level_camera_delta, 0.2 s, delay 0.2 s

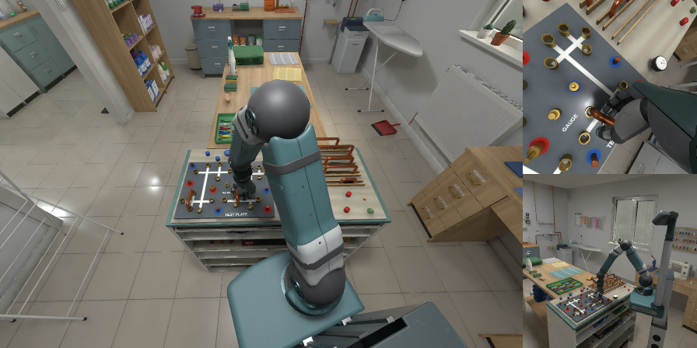R -103 713 458, -60 80 1, 80 60 -2, 29, tips 15 25 124, 24 68 126, 6 69 126. Base. Head -21 51. Camera 792, 0 78 62, 100 0 0

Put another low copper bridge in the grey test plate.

R502493500500500500482t501509500i500491500m500491500 B500500500
